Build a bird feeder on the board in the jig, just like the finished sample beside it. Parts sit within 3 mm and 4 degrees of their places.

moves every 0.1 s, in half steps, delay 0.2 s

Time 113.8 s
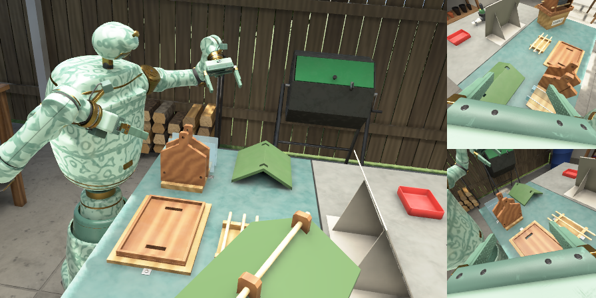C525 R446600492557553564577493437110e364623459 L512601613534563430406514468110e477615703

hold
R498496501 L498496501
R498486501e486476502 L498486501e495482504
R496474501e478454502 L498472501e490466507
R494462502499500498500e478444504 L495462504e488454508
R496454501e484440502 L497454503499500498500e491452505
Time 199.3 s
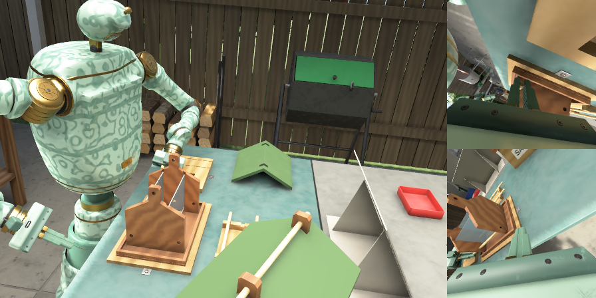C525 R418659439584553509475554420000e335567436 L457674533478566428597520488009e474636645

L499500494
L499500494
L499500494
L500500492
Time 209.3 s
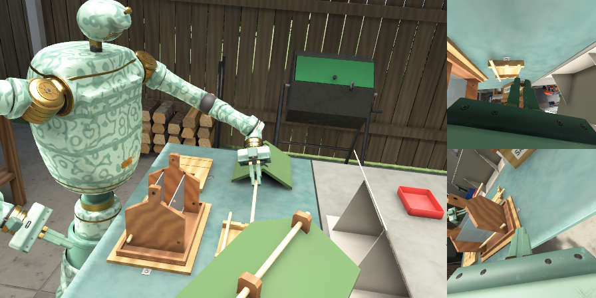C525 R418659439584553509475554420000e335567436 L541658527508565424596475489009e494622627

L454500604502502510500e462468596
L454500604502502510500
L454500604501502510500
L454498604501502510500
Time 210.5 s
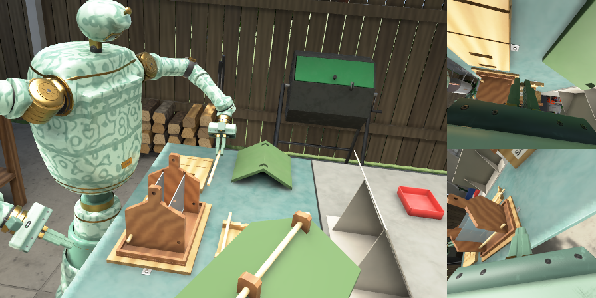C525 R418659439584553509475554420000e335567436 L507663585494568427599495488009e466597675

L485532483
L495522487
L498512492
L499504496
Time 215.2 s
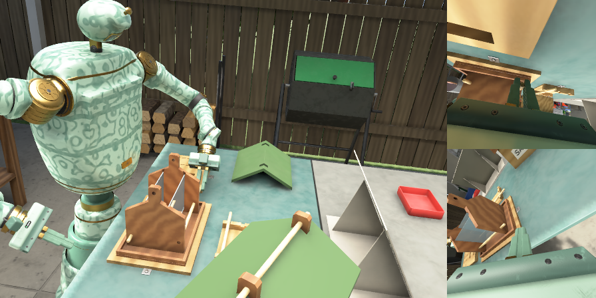C525 R418659439584553509475554420000e335567436 L494674535491568427599499487009e481628646

L498500482
L499500490502500500500
L499500494
hold
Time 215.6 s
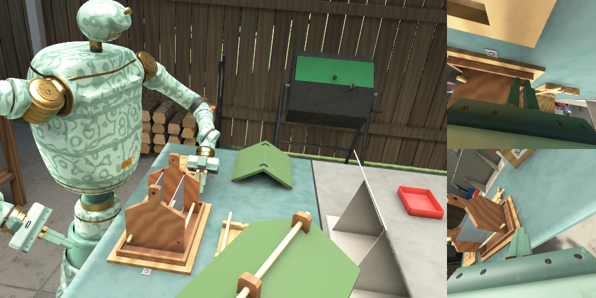C525 R418659439584553509475554420000e335567436 L493674530492569428599499487009e482631641

hold
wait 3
L500500498
L499502494
L498502492
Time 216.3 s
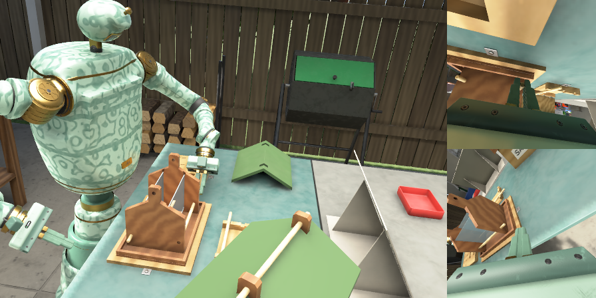C525 R418659439584553509475554420000e335567436 L493674530492569428599499488009e482631640

L499502494500502500500
L500502494
L500500494
L499500494
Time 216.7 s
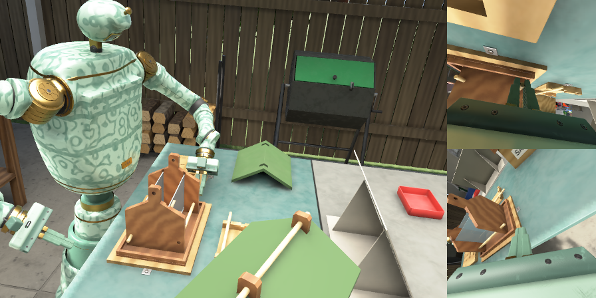C525 R418659439584553509475554420000e335567436 L493674528491569428599499487009e483631639

L499500494
L499500494
L498500490500500500500
L499500486
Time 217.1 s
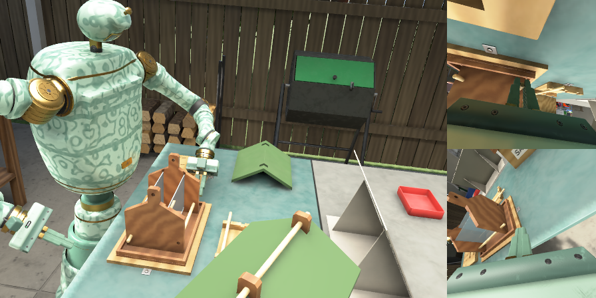C525 R418659439584553509475554420000e335567436 L493674527491569428599499487009e483632638

L500500500
hold
hold
hold
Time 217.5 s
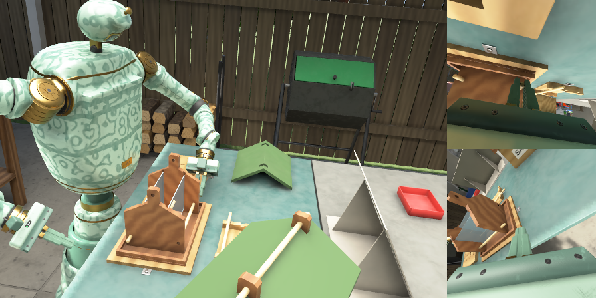C525 R418659439584553509475554420000e335567436 L493674527491569428599499487009e483632637

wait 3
L500500498
L499500496
L499500494
L498500492
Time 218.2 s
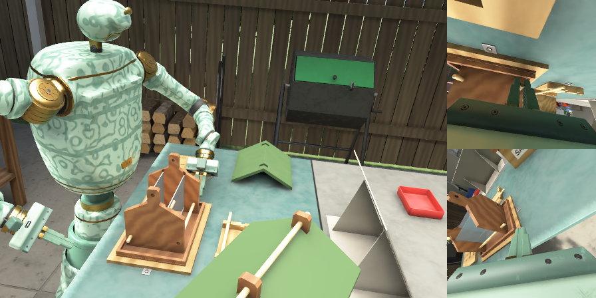C525 R418659439584553509475554420000e335567436 L493674527491568428599499487009e483632637

L498500492
L499498494
hold
L500500498
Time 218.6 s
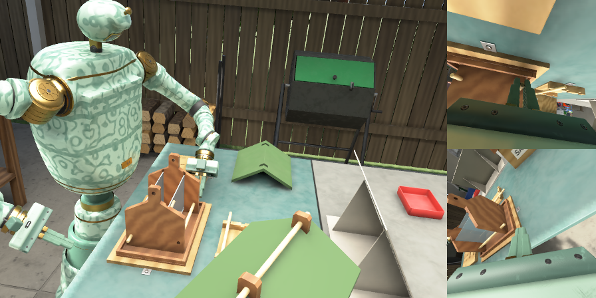C525 R418659439584553509475554420000e335567436 L492674525491569428599499487009e483632636

hold
hold
hold
L500498500
L499498496
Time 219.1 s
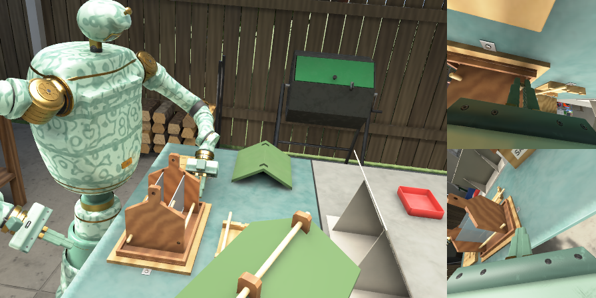C525 R418659439584553509475554420000e335567436 L492674525491569428599499487009e483633636

L498500492
L498500492
L498500492
L499500490
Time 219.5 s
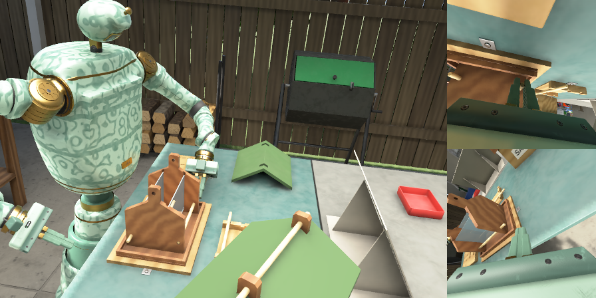C525 R418659439584553509475554420000e335567436 L492674524491569428599499487009e483633635

L499500488
L497498488
L498498490
L498500490
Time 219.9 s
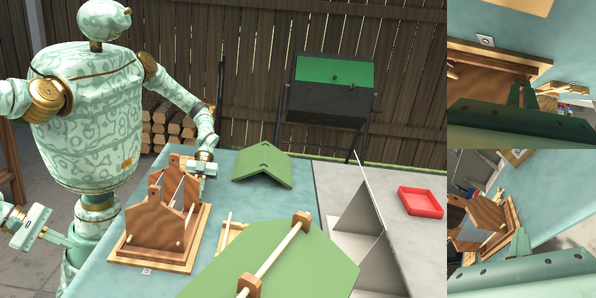C525 R418659439584553509475554420000e335567436 L492674521491569428599499487009e484634632

L497500488
L499498488
L499498490
L498500492
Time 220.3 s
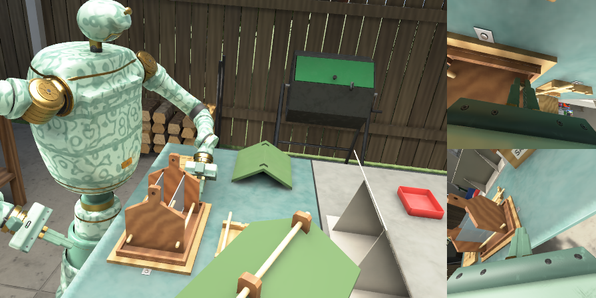C525 R418659439584553509475554420000e335567436 L491674519491569428599499487009e484634630

L499500496
hold
hold
L500498500500500500514
hold
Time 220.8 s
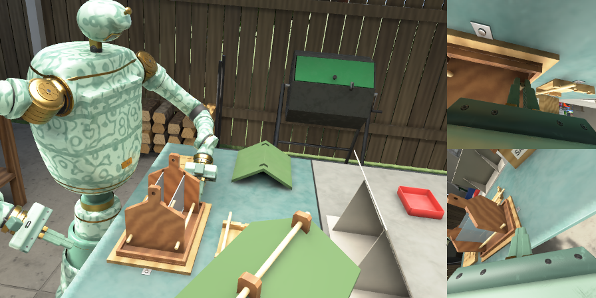C525 R418659439584553509475554420000e335567436 L491674517491569428599499487009e484635628

hold
hold
hold
hold
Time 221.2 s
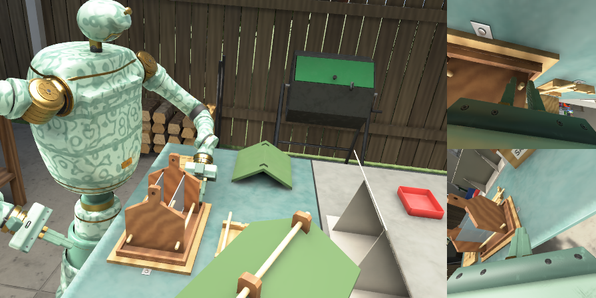C525 R418659439584553509475554420000e335567436 L491674517491569428599499487023e485635628

hold
hold
L500498506
L501494512
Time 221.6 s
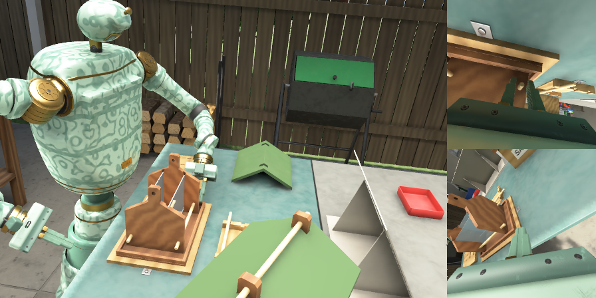C525 R418659439584553509475554420000e335567436 L491674517491569428599499487023e484635628

L503490522
L506484533
L508476541499496502500
L515468544499492502500
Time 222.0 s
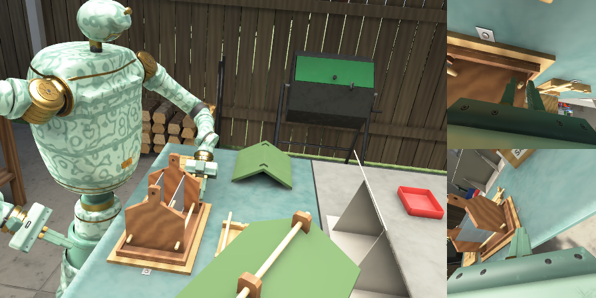C525 R418659439584553509475554420000e335567436 L492673521491569428599499487023e485634631

L529456540497484505500
L542442537496474507500
L554432534494466510500
L560424532493462512500
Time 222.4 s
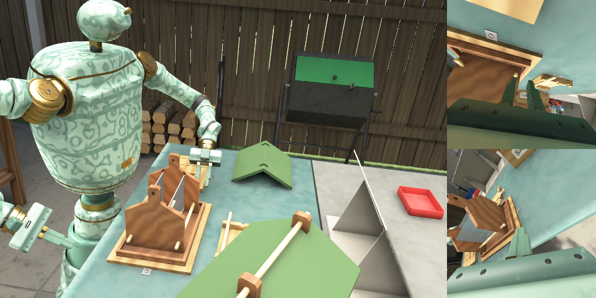C525 R418659439584553509475554420000e335567436 L497664530497567426600502497023e484628641

L559426530493464512500
L552434528492466510500
L538454519496476507500
L521472511497486503500
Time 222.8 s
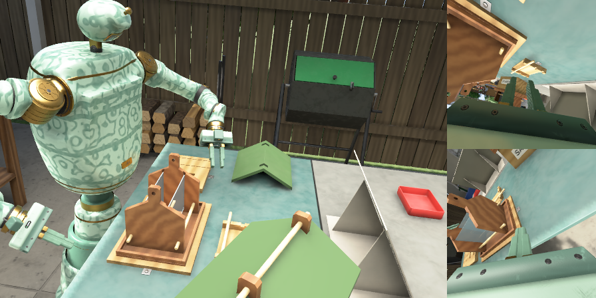C525 R418659439584553509475554420000e335567436 L510648537512563424597510524023e485620648

L510488506
L502496501500498500500
hold
hold
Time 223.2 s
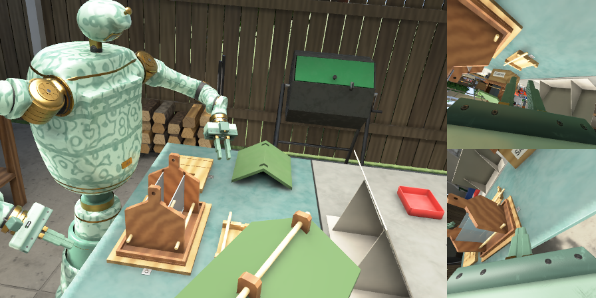C525 R418659439584553509475554420000e335567436 L514643540518562424593513533023e485617651

B500501500
B498506503
B494515507
B491525511
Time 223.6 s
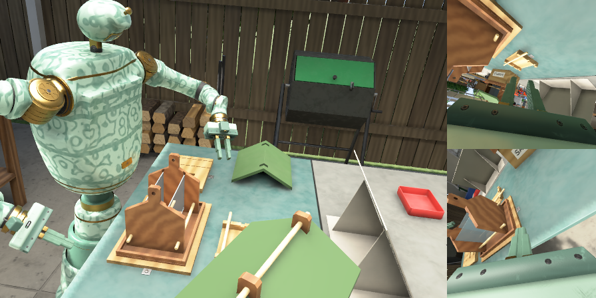C525 R418659439584553509475554420000e335567436 L514643540518563424593513533023e485617651

B488533515
B486537517
B486537517
B487534516
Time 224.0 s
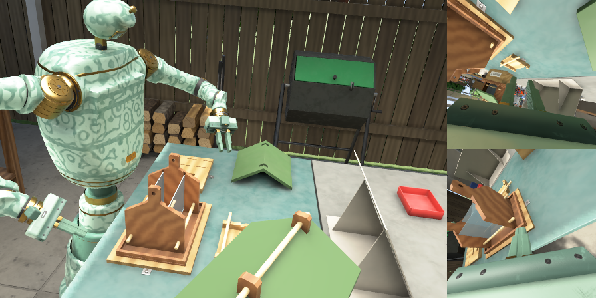C525 R423659453584553513478554419000e340567445 L515643558521563425592513537023e482617665

B489529513
B493520509
B497509504
hold
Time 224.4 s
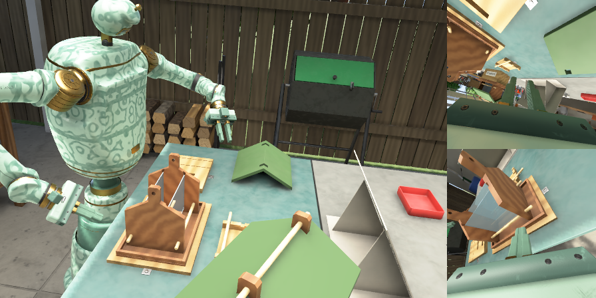C525 R428659470583553516481554418000e345567458 L515643578524562426590513541023e477617685

hold
hold
hold
hold
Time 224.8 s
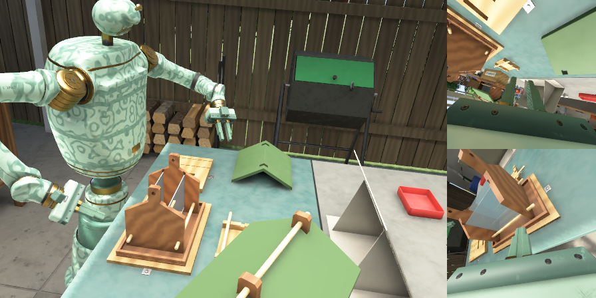C525 R429659470583553516482554418000e346567460 L515643579525563426590513541023e477617688

hold
E499500
E484496
E459489
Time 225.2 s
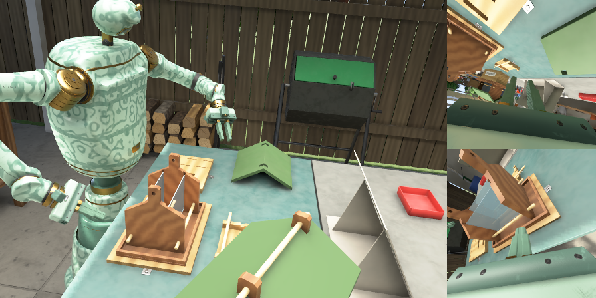C525 R429659470583553516482554418000e346567460 L515643579525562426590513541023e477617688

E436482
E432481
E449486
hold
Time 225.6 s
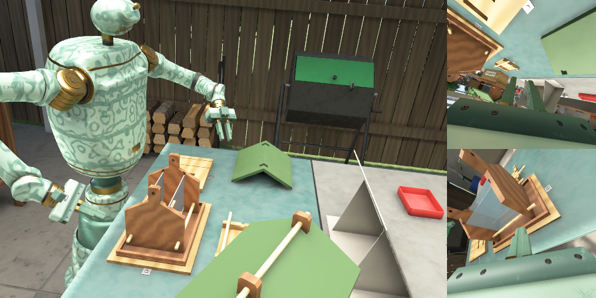C525 R429659470583553516482554418000e346567460 L515643579525562426590513541023e477617688

hold
hold
hold
hold
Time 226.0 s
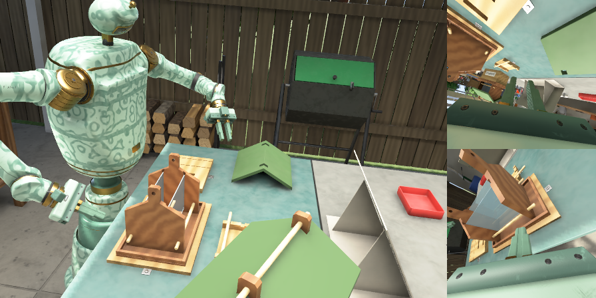C525 R429659470583553516482554418000e346567460 L515643579525562426590513541023e477617688

hold
L508502512502502495518
L518504527503504487500
L534510548506508477500
L548514567508512467500
L558518582508516460500
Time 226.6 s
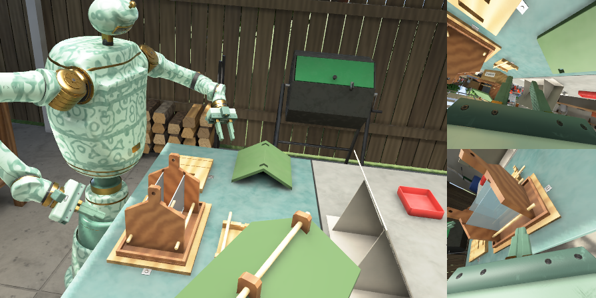C525 R429659470583553516482554418000e346567460 L517643582526562426591509540041e475616690

L565518590510518454500
L567518591511518452500
L566518590511516452500
L565518590510516454500
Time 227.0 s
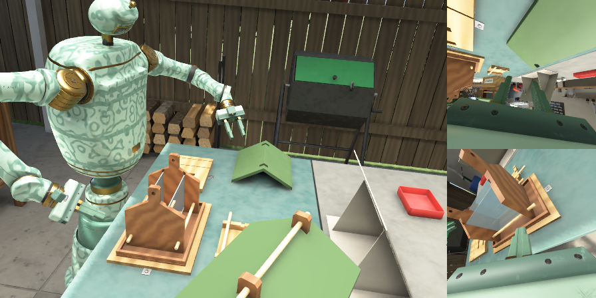C525 R429659470583553516482554418000e346567460 L529647599535558427594479528041e468610699

L565516590510516454500
L564516589512516453500
L563518587512518453500
L565518586512518453500
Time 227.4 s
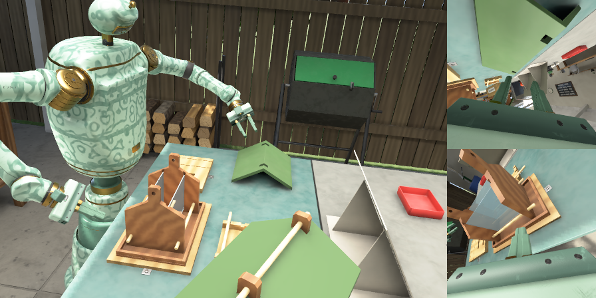C525 R429659470583553516482554418000e346567460 L544651620545550426583446514041e463607704

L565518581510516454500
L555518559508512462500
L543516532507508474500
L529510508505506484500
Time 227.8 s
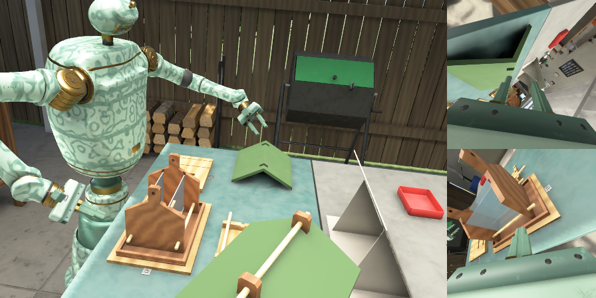C525 R429659470583553516482554418000e346567460 L557655639551540424561421498041e461619700

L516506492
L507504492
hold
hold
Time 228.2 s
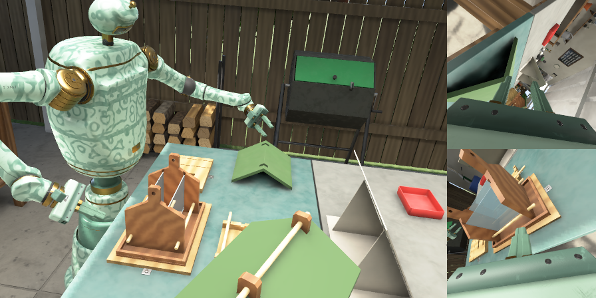C525 R429659470583553516482554418000e346567460 L564658643552536422550414493041e464625693

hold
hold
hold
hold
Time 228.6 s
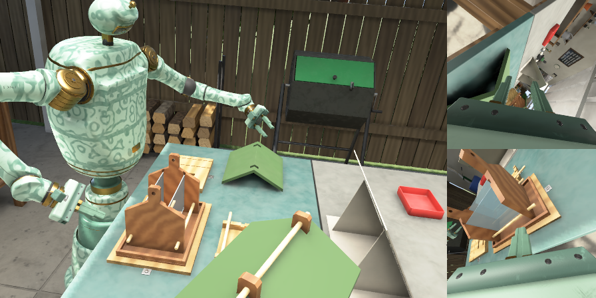C525 R429659470583553516482554418000e346567460 L564658642552536423550414493041e465625693

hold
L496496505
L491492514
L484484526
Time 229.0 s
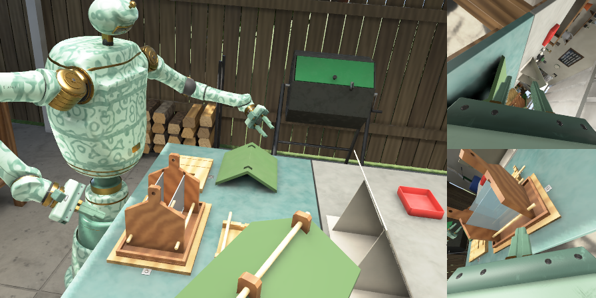C525 R429659470583553516482554418000e346567460 L564658642552536423550414493041e465625693

L476474532
L474456532498498501500
L474446524496496506500
L474448507489492514500e476466532
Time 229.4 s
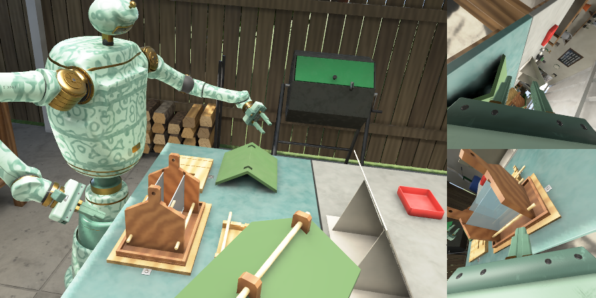C525 R429659470583553516482554418000e346567460 L561654647552536423550414493041e461623697

L473460487484486522500e475474526
L468478474480480531500e474474524
L464490465475476538500e477466525
L463496463473476539500e488452524
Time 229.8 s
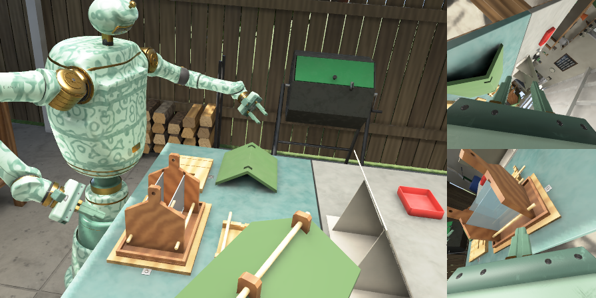C525 R429659470583553516482554418000e346567460 L555644649554536424558419503041e455615705

L465496462473476539500e495444521
L465496462474474541500
L463498463475476540500
L466500466477478534500
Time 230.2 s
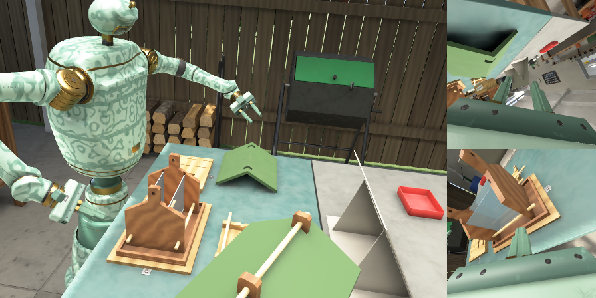C525 R429659470583553516482554418000e346567460 L548642641558537428576442530041e452605710

L471498470480480531500
L474498475482484527500
L481498481486488521500
L485498483489490517500
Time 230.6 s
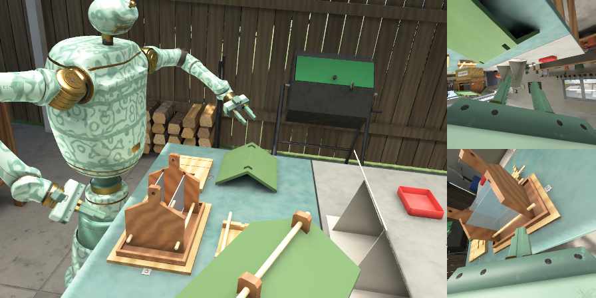C525 R429659470583553516482554418000e346567460 L541642633560541431580470553041e454593712

Re501498502 L486498485492490515500e503498501
L486500485494490514500
Re499502507 L486502485494488514500e499510503
L482496478489484519500e496514505
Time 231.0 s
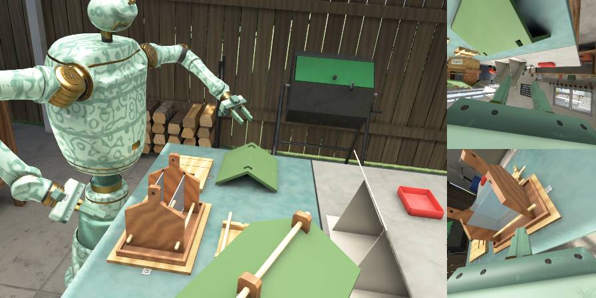C525 R429659470583553516482554418000e346567460 L537641630560541431578487561041e454590712

L469502471482476532500
L466488464473470539500
L460494462471472540500
L466500468477478534500
